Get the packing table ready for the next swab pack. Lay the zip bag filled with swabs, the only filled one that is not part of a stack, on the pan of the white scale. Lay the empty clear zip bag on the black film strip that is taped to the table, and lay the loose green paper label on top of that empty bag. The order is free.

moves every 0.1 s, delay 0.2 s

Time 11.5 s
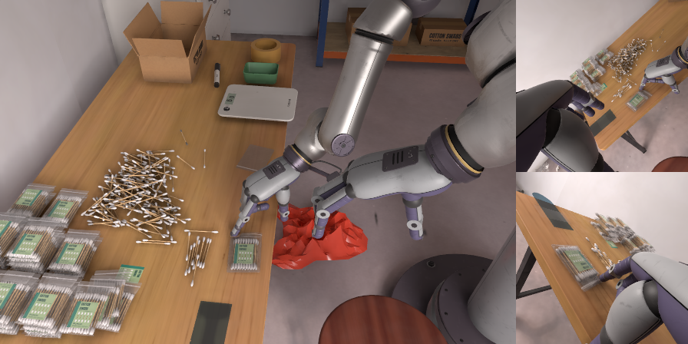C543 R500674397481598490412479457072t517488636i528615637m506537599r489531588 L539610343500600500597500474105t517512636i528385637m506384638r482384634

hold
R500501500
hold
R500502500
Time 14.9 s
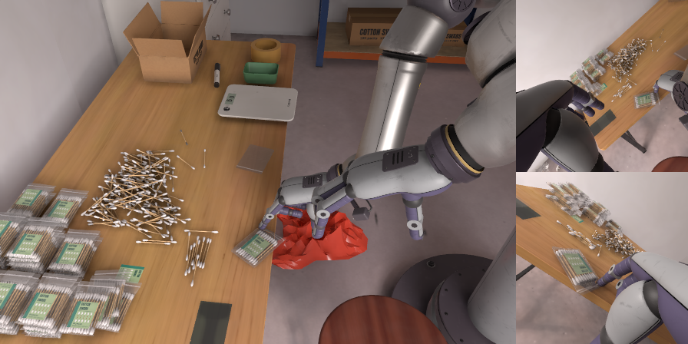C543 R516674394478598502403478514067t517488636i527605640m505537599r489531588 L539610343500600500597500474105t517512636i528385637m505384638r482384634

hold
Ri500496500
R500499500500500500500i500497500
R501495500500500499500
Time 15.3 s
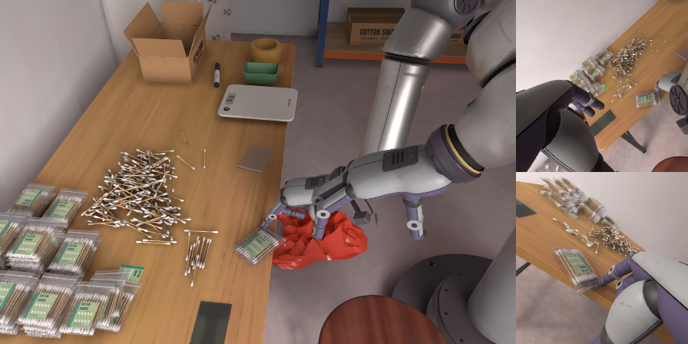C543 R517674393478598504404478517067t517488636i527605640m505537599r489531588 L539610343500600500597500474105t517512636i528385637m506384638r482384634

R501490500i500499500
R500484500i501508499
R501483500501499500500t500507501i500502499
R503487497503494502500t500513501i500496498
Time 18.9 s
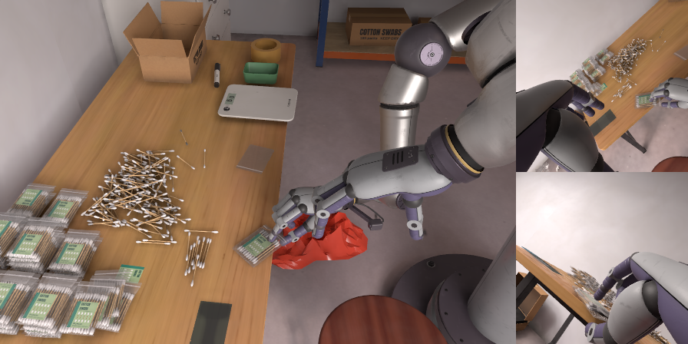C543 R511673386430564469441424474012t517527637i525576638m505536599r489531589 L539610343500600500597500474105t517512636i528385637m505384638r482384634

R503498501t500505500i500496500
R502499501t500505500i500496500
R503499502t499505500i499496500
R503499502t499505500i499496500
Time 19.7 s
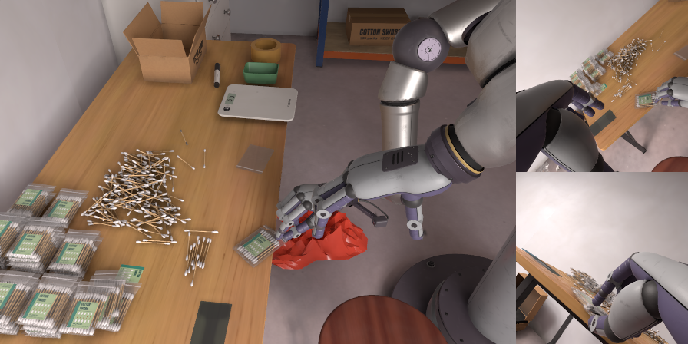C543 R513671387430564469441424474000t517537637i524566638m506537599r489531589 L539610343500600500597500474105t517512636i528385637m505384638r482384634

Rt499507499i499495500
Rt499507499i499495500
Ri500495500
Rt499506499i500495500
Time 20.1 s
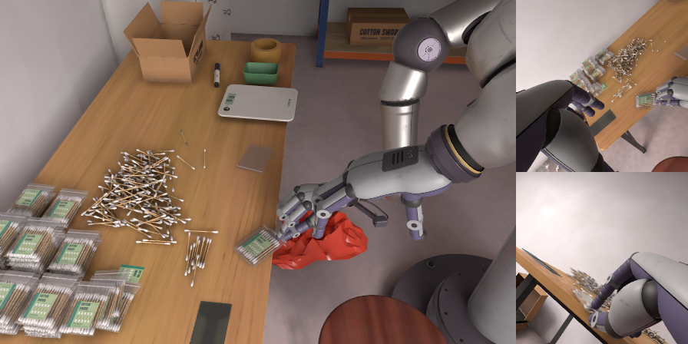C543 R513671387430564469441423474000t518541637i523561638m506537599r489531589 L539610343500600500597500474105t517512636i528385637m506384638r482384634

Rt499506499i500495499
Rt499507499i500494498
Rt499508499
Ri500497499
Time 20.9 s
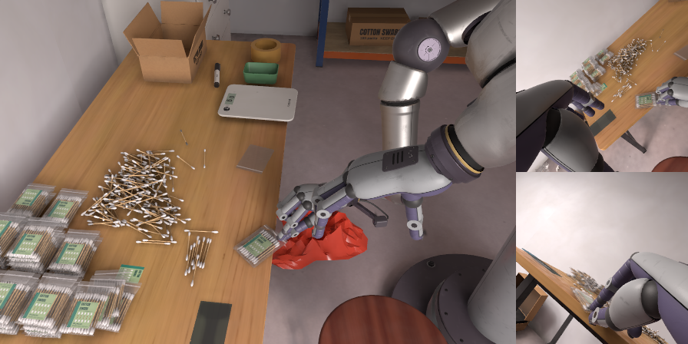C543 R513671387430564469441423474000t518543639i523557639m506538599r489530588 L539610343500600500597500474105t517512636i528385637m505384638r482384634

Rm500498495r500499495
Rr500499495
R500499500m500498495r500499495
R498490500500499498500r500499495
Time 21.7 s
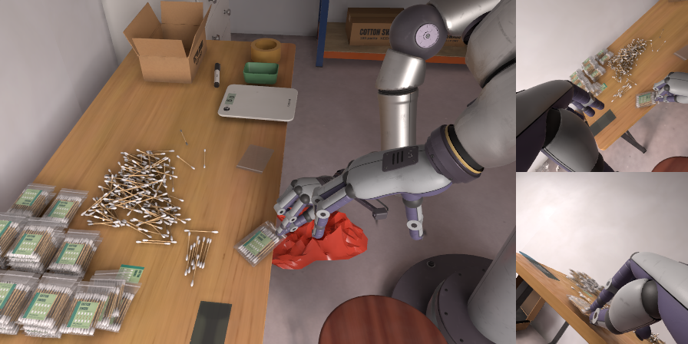C543 R512666386433567469439426473000t517543638i523556638m505537597r489527575 L539610343500600500597500474105t517512636i528385637m506384638r482384634

R492474497502499497500r500501497
R489471496502500497500m500498495
R485468494502500497500
R482467494
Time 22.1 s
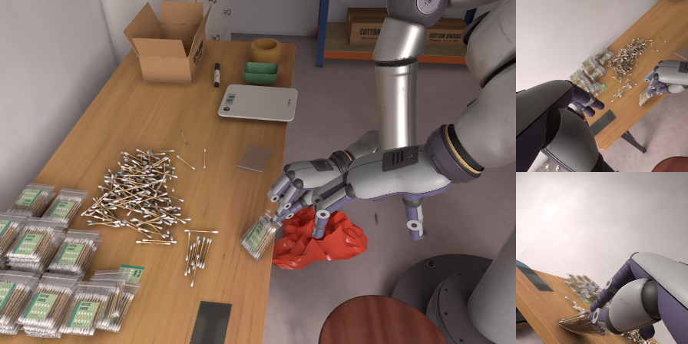C543 R509654385437572470435430470000t517543638i523556638m505537597r489528571 L539610343500600500597500474105t517512636i528385637m505384638r482384634

R481468494501501499500
R483472494501501499500m500498495
R487479495501501499500
R493489498
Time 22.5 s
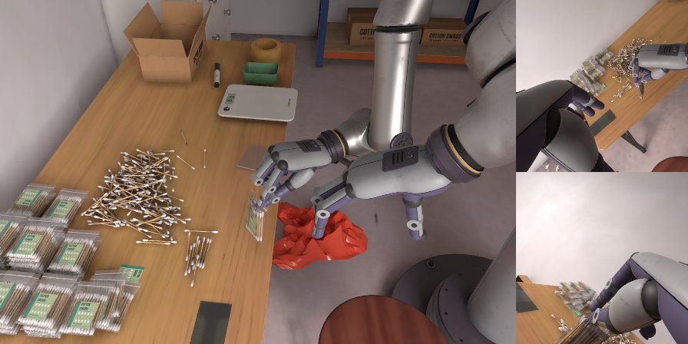C543 R501640382439574472433433469000t517543638i523556638m506537596r489528570 L539610343500600500597500474105t517512636i528385637m506384638r482384634

R498496499
Rm500498495
hold
hold
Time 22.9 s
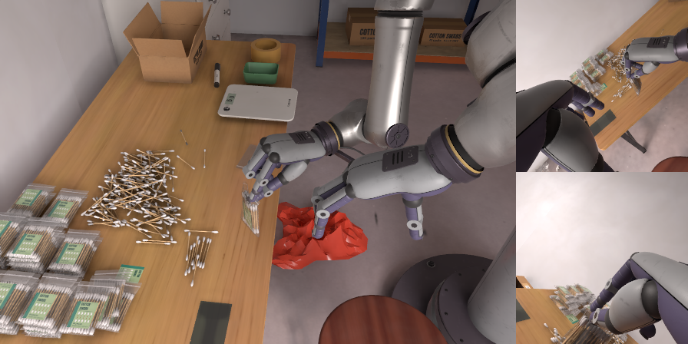C543 R499636381439575472432433469000t517543638i523556638m505537596r489528570 L539610343500600500597500474105t517512636i528385637m506384638r482384634

Rm500498495
hold
hold
Rm500498495
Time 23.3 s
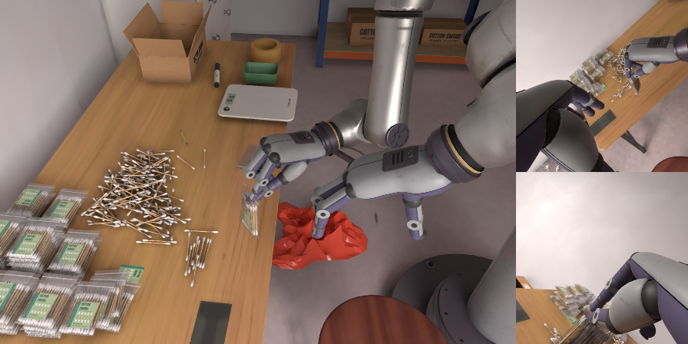C543 R499636381439574472432433469000t517543638i523556638m506537595r489528570 L539610343500600500597500474105t517512636i528385637m506384638r482384634

hold
hold
Rm500498495
hold
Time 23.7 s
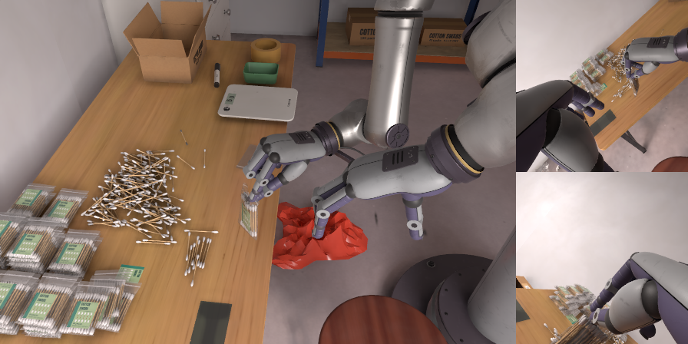C543 R499636381439574472432433469000t517543638i523556638m505537595r489528570 L539610343500600500597500474105t517512636i528385637m505384638r482384634

hold
Rm500498495
R500500500500501500500
R500500510500503499500
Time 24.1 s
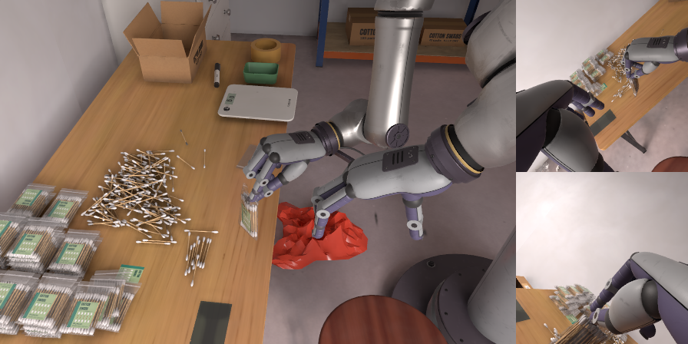C543 R499636381439574472432433469000t517543638i523556638m505536594r489528570 L539610343500600500597500474105t517512636i528385637m506384638r482384634

R500500524500505497500m500498495
R500500539500507496500
R501500549501510495500
R501500553501511495500m500498495
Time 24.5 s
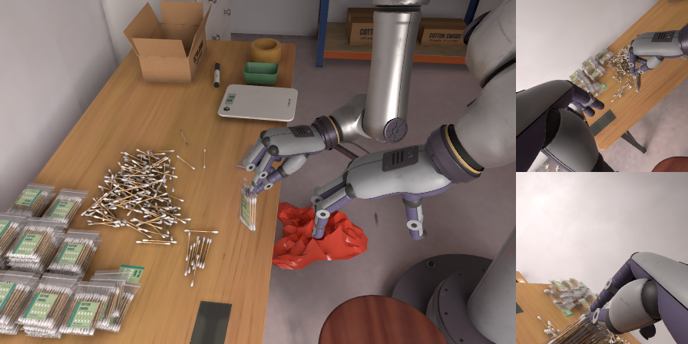C543 R499636388440576476429435473000t517543638i523556638m506536593r489528570 L539610343500600500597500474105t517512636i528385637m506384638r482384634

R501501553501511496500
R500501553500512497500
R500500554500513497500
R501501553501512497500m500498495
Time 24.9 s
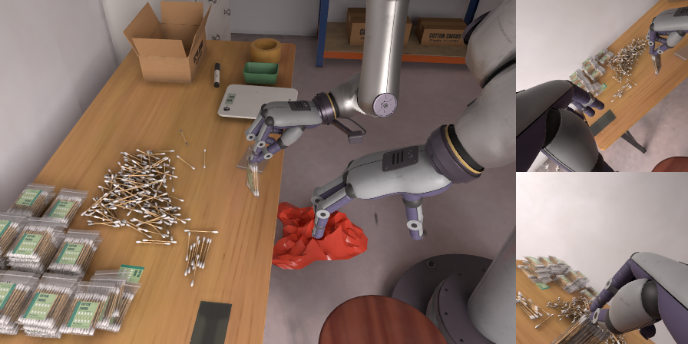C543 R498637412442580486421440485000t517544638i523556638m505536593r489528570 L539610343500600500597500474105t517512636i528385637m506384638r482384634

R501501554501512498500
R501501554501513498500
R500500552501513498500
R500500553501513499500
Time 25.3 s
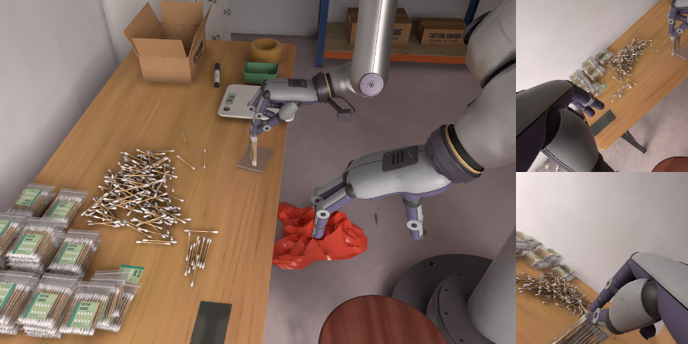C543 R498637436443582497418443500000t516544638i523556638m506536593r489528570 L539610343500600500597500474105t517512636i528385637m505384638r482384634

R501500554501513500500
R501501553501513501500
R501501552501512501500
R501501553501512501500
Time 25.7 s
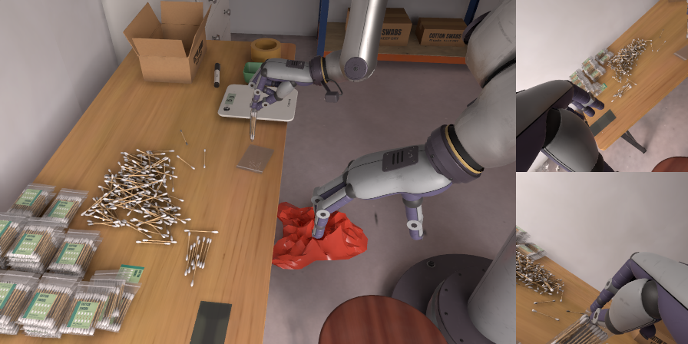C543 R498637460445583509419444515000t516544638i523556638m505536593r489528570 L539610343500600500597500474105t517512636i528385637m505384638r482384634

R501501553501513501500
R501501553502513502500
R501500553502513503500
R501501552502512503500
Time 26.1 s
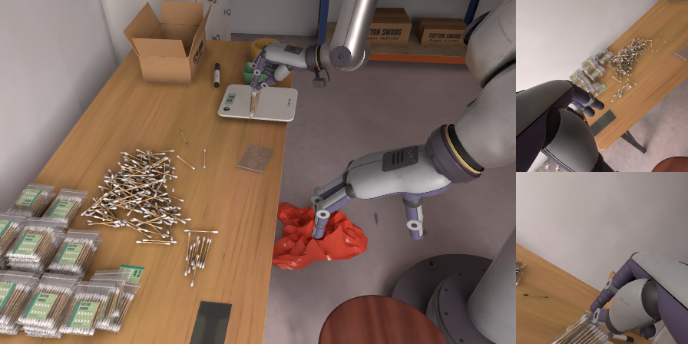C543 R497638484446581520424442529000t516544638i523556638m506536592r489528570 L539610343500600500597500474105t517512636i528385637m506384638r482384634

R501501552502512503500
R505507542502510503500
R510514523502507503500m500498495
R514521507
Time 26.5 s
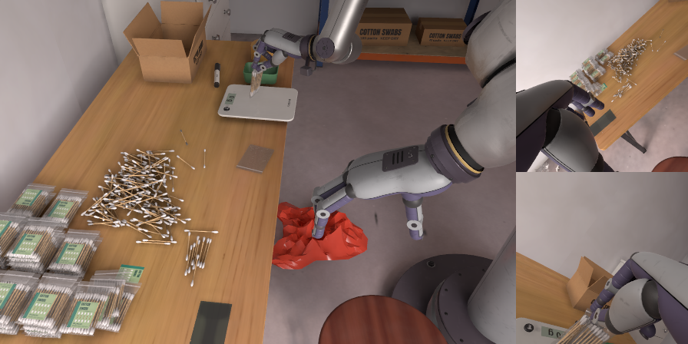C543 R497638507447578532433438540000t516544638i523556638m506536592r489528570 L539610343500600500597500474105t517512636i528385637m505384638r482384634

R516522495
R517523490
R516522489
R513520491
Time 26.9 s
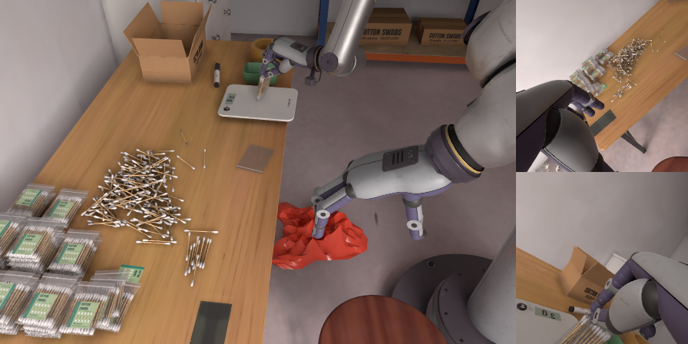C543 R504647509447577535436436542000t516544638i523556638m505535592r489528570 L539610343500600500597500474105t517512636i528385637m506384638r482384634

R512519493
R510518494
R507517495
R506516496
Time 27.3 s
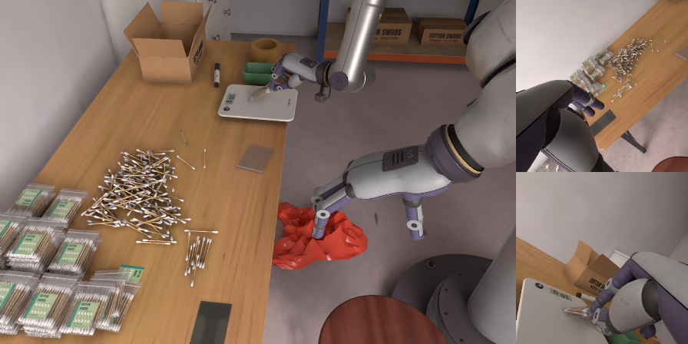C543 R510656506447577536436436542000t516544638i523556638m505535592r489528570 L539610343500600500597500474105t517512636i528385637m506384638r482384634

R505515497
R504511497
hold
hold
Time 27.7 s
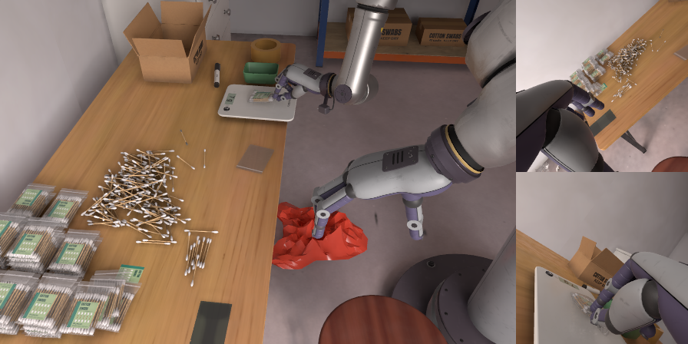C543 R512663504447577535436436542000t516544638i523556638m505535592r489528570 L539610343500600500597500474105t517512636i528385637m506384638r482384634

hold
hold
hold
Rt502520493i498483492m500499496r500500502
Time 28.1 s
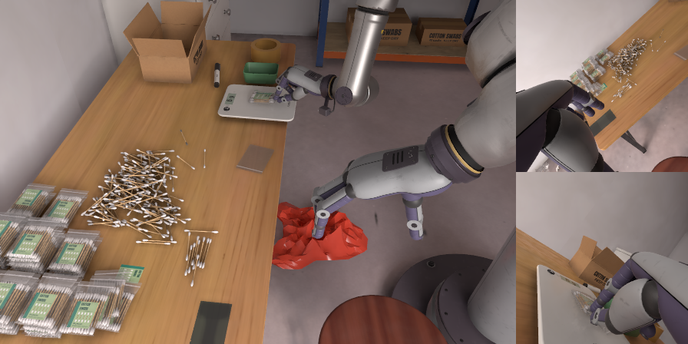C543 R512663504447577535436436542000t516544638i523556638m506535592r489528570 L539610343500600500597500474105t517512636i528385637m506384638r482384634

R501499500t501509496i499495497m500499500r500500508
R502498499t501496499i501509501m500500505r500502515
R503498498t500491499i501511500m500501506r500503515
R503499498t500490500i501512500
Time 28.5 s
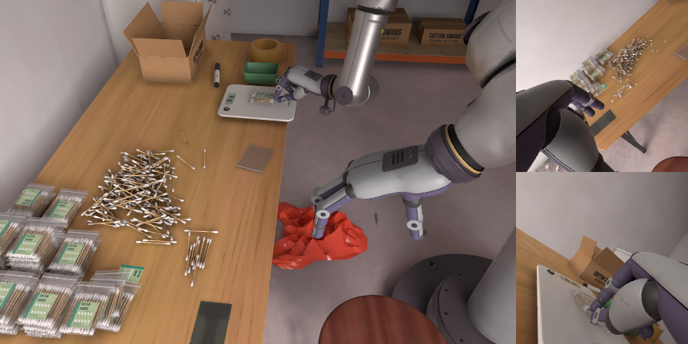C543 R513663504447577535436436542000t516544637i523557638m505536593r489528575 L539610343500600500597500474105t517512636i528385637m505384638r482384634

R504499497i500506499r500501505
R510498493t499497500
R516496489i500499500r500500501
R520489487
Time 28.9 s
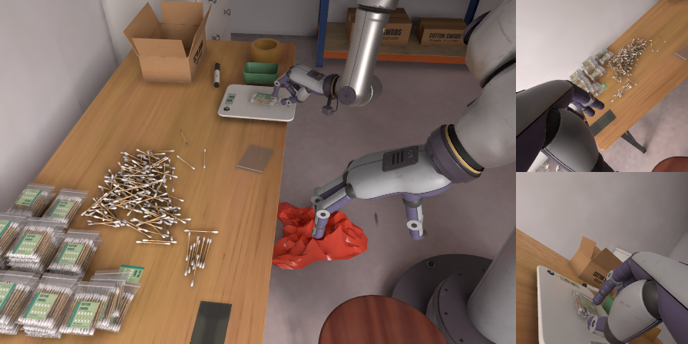C543 R514662503446577535436436542001t517535637i524568638m505536598r489530588 L539610343500600500597500474105t517512636i528385637m505384638r482384634

R522482486
R518481488
R513484490
R506491495
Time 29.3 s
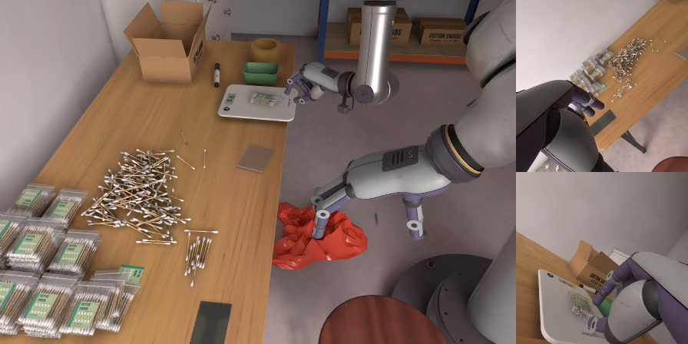C543 R524656497447577535436436542000t517535636i524567638m506537598r489530588 L539610343500600500597500474105t517512636i528385637m506384638r482384634

R502497499
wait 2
Lm500501500
Lm500514501r501508501
Lm500548492r503536500
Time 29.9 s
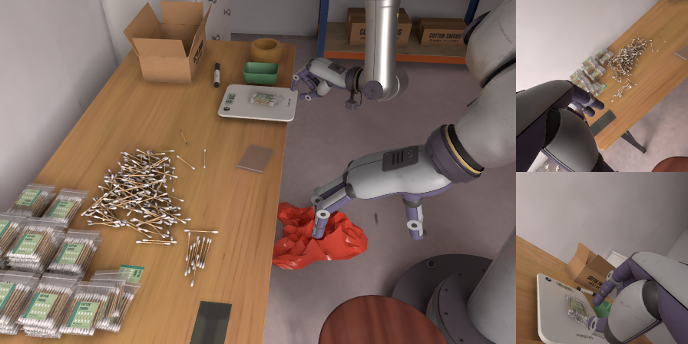C543 R526653496447577535436436542000t517535636i524567638m505537598r489530588 L539610343500600500597500474105t517512636i528385637m506384638r482384634

Lm500563480r506566483
Li500501500m500561464r506570465
Lm500535471r504550457
Lr501521474
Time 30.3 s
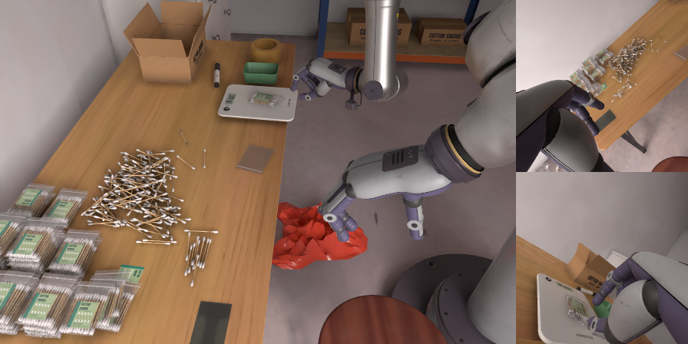C543 R526653496447577535436436542000t517535636i524567638m505537598r489530588 L539610343500600500597500474084t517512636i528385637m506437627r487433629

Lm500506490r500506490
Lr500503492
R500499507497502502500 L498503506500501500500
R501497518492506504500 L496509517500502499500r500502494
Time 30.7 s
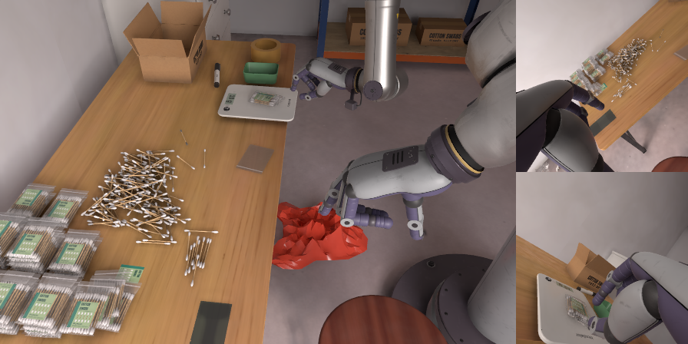C543 R526653496447577535436436542000t517535636i524567638m506537598r489530588 L539610343500600500597500474071t517512636i528386637m505462601r489467595

R501496527488508506500 L493515529500503499500
R501495530487509508500 L490519537500504500500
R502495532486509508500 L488521542499505500500
R502496531486509508500 L488522543500505500500
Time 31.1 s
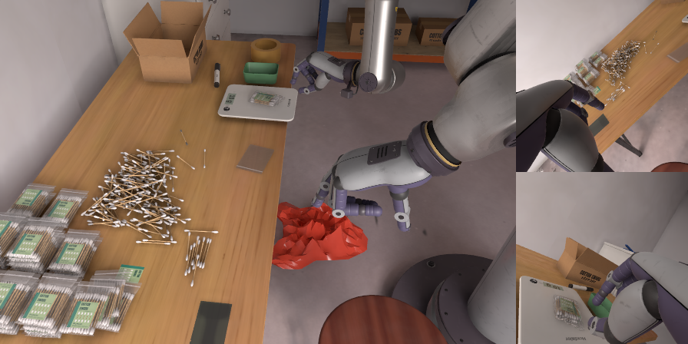C543 R526651504444577530445438556000t517535636i524567638m506537598r489530588 L536615352501600500596499471071t517512636i528386637m505464599r489469588

R502495531487510509500 L489522545500504501500
R502496530488510509500 L489522544500503502500
R502495532488509510500 L489522545500503502500
R502496531488509510500 L489522543501503502500
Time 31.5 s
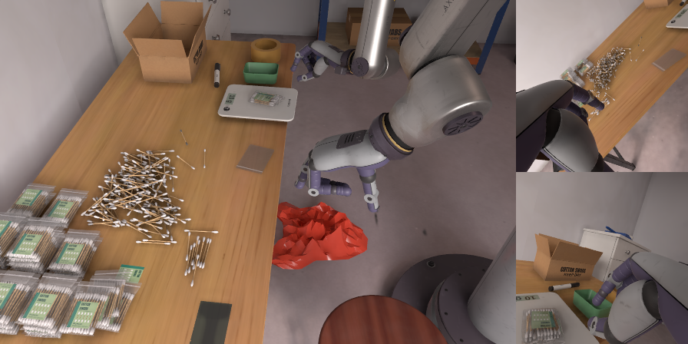C543 R526650517438576522462446575000t517535636i524567638m505537598r489530588 L531625371500600499594499465071t517512636i528386637m505464599r489469588

R502496531487509510500 L489522544501502503500
R502495530488509510500 L489522543501502504500
R502497530488509510500 L489522544502502504500
R501500528488508511500 L489523543502501504500
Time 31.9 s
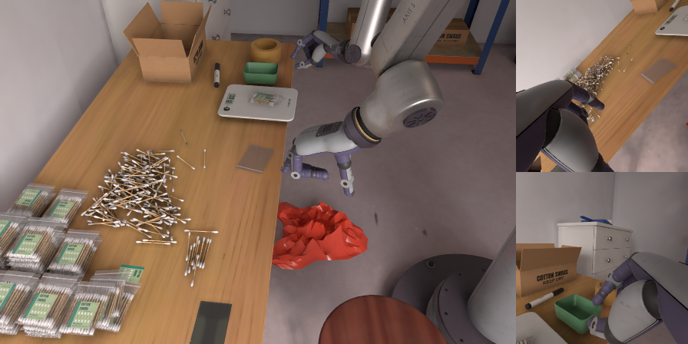C543 R526647531430570517480458589000t517535636i524567638m506537598r489530588 L525635390497600499592502461071t517512636i528386637m505464599r489469588

R500504525488508511500 L489522543502500505500
R498510520488508510500 L489522543503500506500
R497516515487507510500 L489522544503500506500
R495522510486506510500 L489523544504500506500
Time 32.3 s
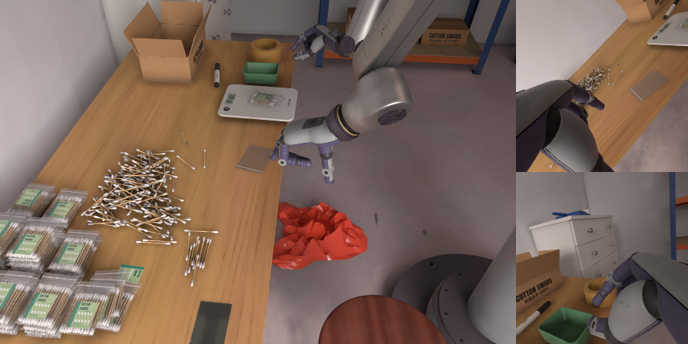C543 R526648542422561514497474597000t517535636i524567638m505537598r489530588 L520645409491600501591509460071t517512636i528386637m506464599r489469588

R494525505487505509500 L490522542504499507500
R494524503489504507500 L490523542505499508500
R496517502492503505500 L491525538505499507500
R499507500 L493527526504499505500
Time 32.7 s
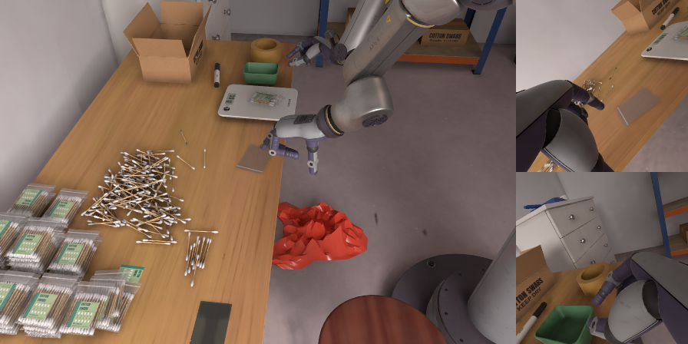C543 R523657546415552509508495600000t517535636i524567638m505537598r489530588 L515655428481598506590519462071t517512636i528386637m506464599r489469588

L496526515503500504500
R500500500 L497523507502500502500
L498516502
L499506500
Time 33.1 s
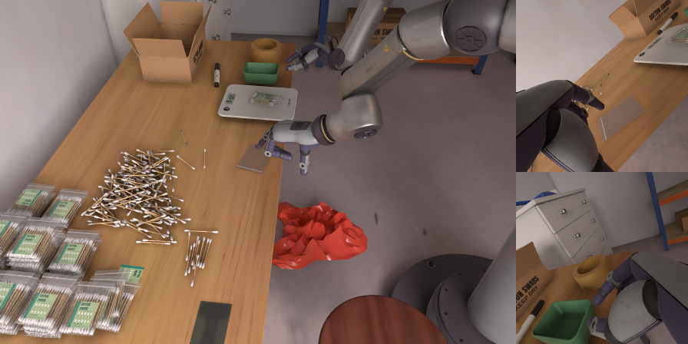C543 R522660546414550508510500600000t517535636i524567638m505537598r489530588 L512666438475596510589527463071t517512636i528386637m506464599r489469588

hold
hold
L500507499
L500514499
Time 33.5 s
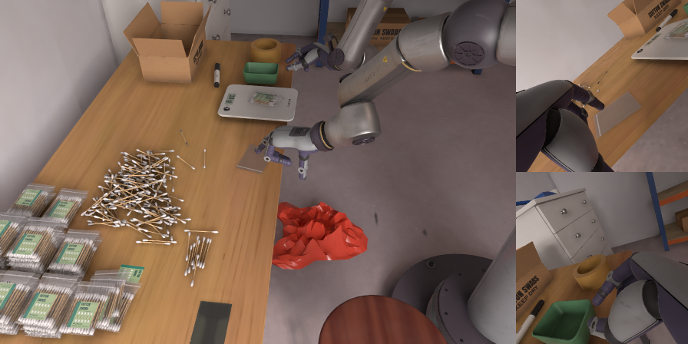C543 R522660546414550508510500600000t517535636i524567638m506537598r489530588 L512669438475596511589527464071t517512636i528386637m505464599r489469588

L500517499
L500514500
L500508500
hold
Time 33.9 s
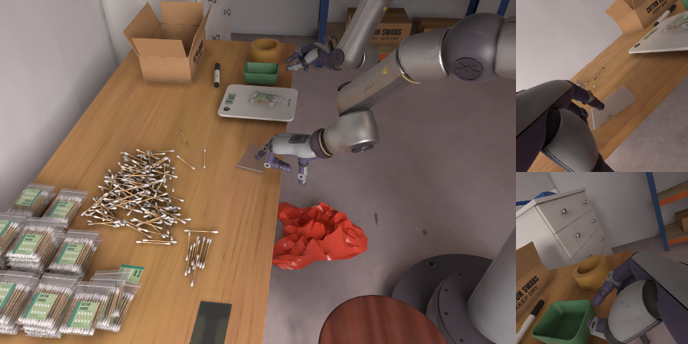C543 R522660546414550508510500600000t517535636i524567638m505537598r489530588 L512674438475596511589527464071t517512636i528386637m506464599r489469588

hold
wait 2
L500501500
L500502500
L501502500
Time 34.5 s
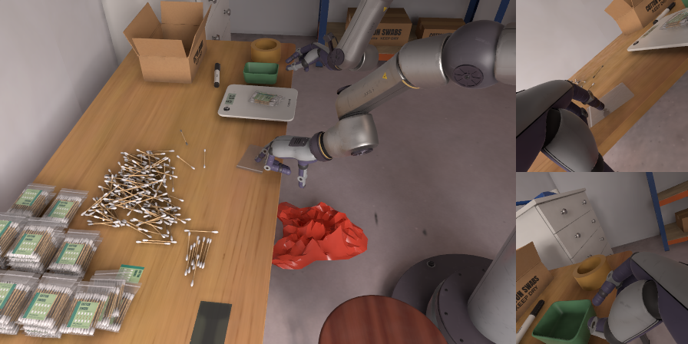C543 R522660546414550508510500600000t517535636i524567638m505537598r489530588 L512675438475596511589528464071t517512636i528386637m506464599r489469588

L500501500
L500501500
hold
hold
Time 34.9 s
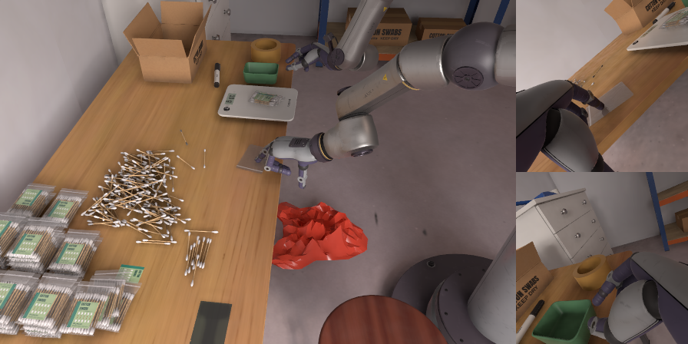C543 R522660546414550508510500600000t517535636i524567638m505537598r489530588 L512676438474596511589528464071t517512636i528386637m506464599r489469588

hold
L499501492
L498501479499501500500
L497501469
L496501465500501500500i500503501
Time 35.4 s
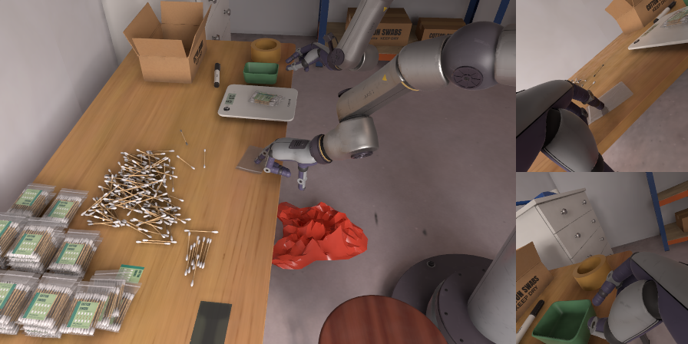C543 R522660546414550508510500600000t517535636i524567638m506537598r489530588 L511676436474596511589528464071t517512636i528385637m506464599r489469588

L496501464i499505501
L496502464500501499500i499506502
L496502463499501499500i499507502
L496502463499501500500i499508502
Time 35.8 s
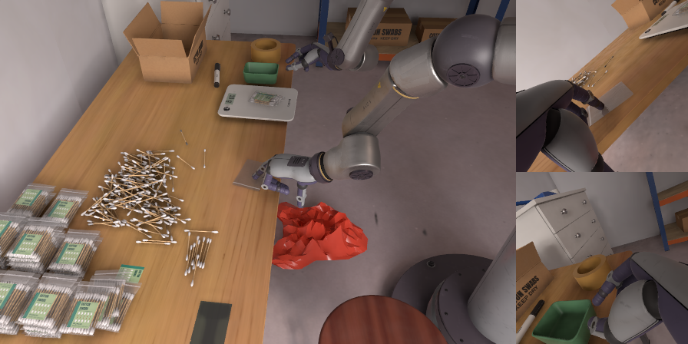C543 R522660546414550508510500600000t517535636i524567638m506537598r489530588 L510676421474596512588528462071t517512636i528386637m505464599r489469588

L496502464499501500500i499509502
L496502462499501499500i499509502
L497503462499502499500i499509502
L497503462499504499500i499509502
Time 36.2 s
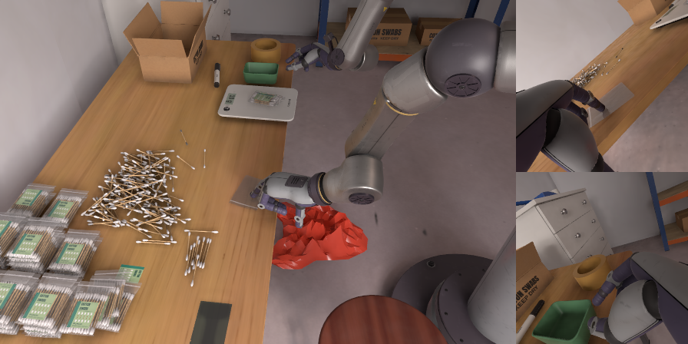C543 R522660546414550508510500600000t517535636i524567638m506537598r489530588 L509676406474596512587529460069t517512636i528389638m506464599r489469588

L499503463499507498500i499510502
L500503466499511498500i499510502
L501503471499514499500
L502503476499515499500
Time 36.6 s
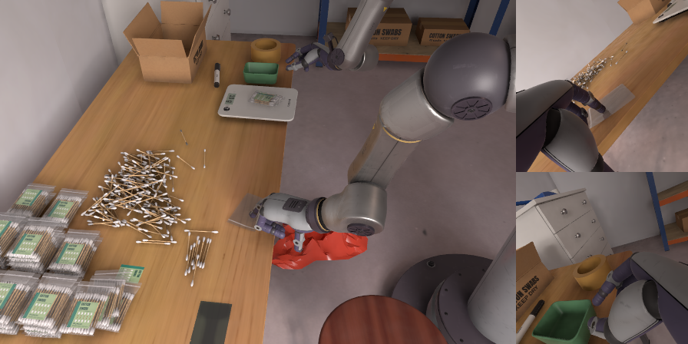C543 R522660546414550508510500600000t517535636i524567638m505537598r489530588 L508675391475596514583529452068t517512636i528392639m505464599r489469588

L503503479499516499500
L502503482499516498500
L501503487499511498500
L501503493499505499500
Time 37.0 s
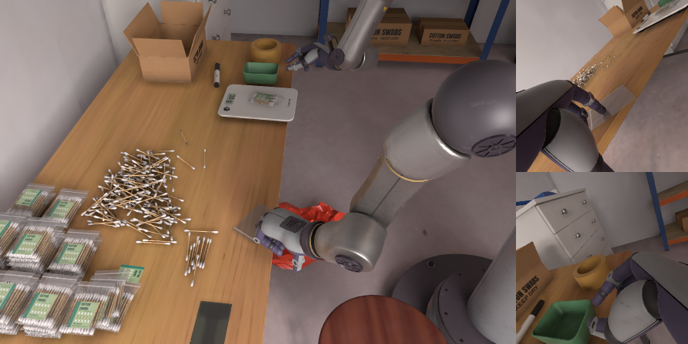C543 R522660546414550508510500600000t517535636i524567638m505537598r489530588 L509675381479596520570529435067t517512636i527394639m506464599r489469588

hold
hold
hold
L500496500
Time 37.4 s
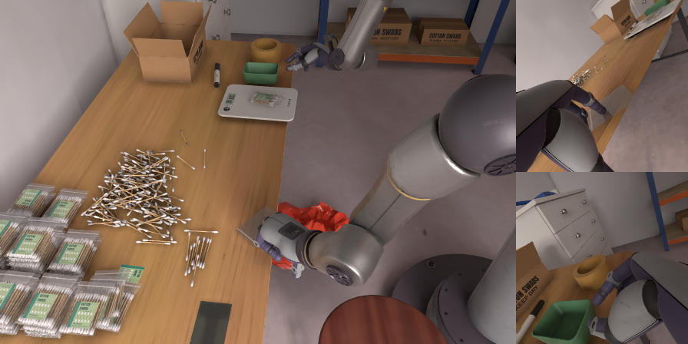C543 R522660546414550508510500600000t517535636i524567638m505537598r489530588 L509675379481596521565529430067t517512636i527395640m505464599r489469588

L500491500
L499486500i500501500
L500483501500499500500t500497501i500496499
L505487508504493500500t500492501i500499498
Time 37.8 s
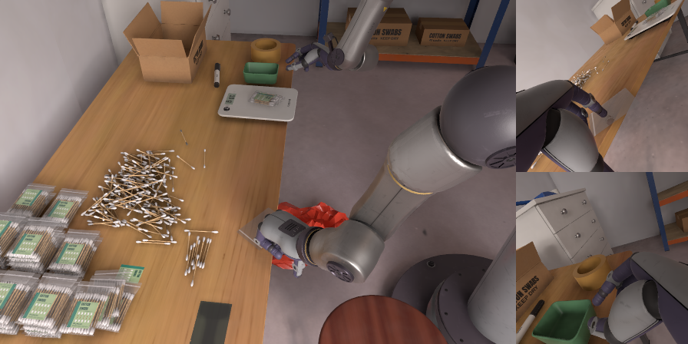C543 R522660546414550508510500600000t517535636i524567638m505537598r489530588 L509672379481596521565528430063t517512636i527401641m505464599r489469588

L512494514507487500500t500489501i500504498
L517498518508485500500t500488500
L518497520507484502500t500489500i499508499
L519498523504484505500t500489500i499511500
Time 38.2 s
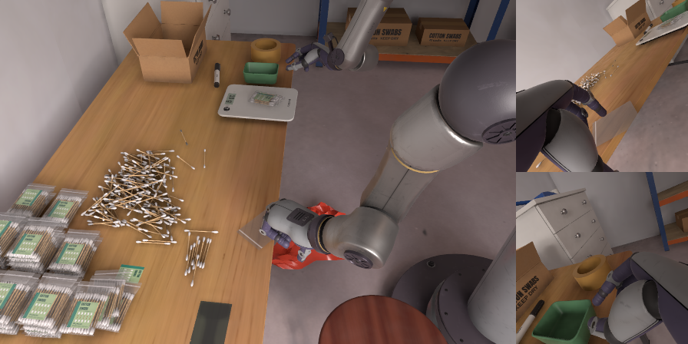C543 R522660546414550508510500600000t517535636i524567638m506537598r489530588 L513668383478594525573533441054t517503637i527401639m505464599r489469588

L519500523501484507500t500488500i499512500
L515504519500484509500t500489500i499512500
L509509514499485510500t500490500i500506500
L504514509498485511500t500490500i500505500
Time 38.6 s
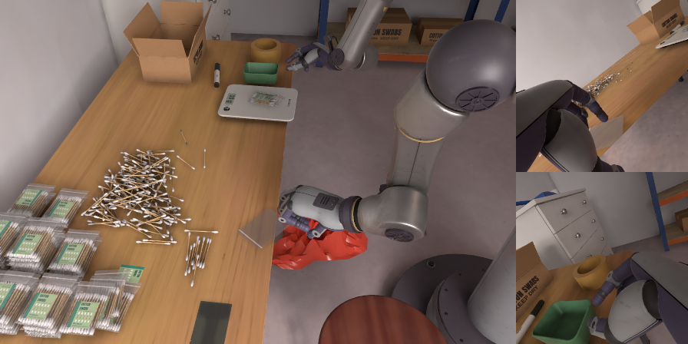C543 R522660546414550508510500600000t517535636i524567638m505537598r489530588 L520667393465591523582542462034t517490637i526413638m506464599r489469588

L500515506498486512500t500499500i500503500
L498515504499487512500t501491499i499513498m500501496r500501497
L498514502500488512500t500499500i500502500m500499500r500501500
L499511501502490513500t500496500m500500501r500500501
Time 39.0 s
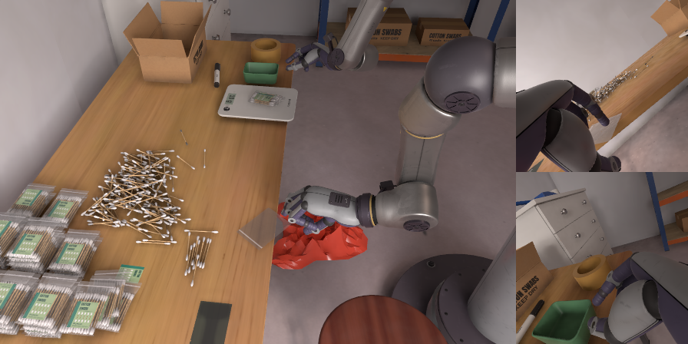C543 R522660546414550508510500600000t517535636i524567638m505537598r489530588 L520672396446584512581555478023t517481637i525420638m505464599r489469588

L500507501504492513500
L500504501504495508500m500500501
L500501500
hold
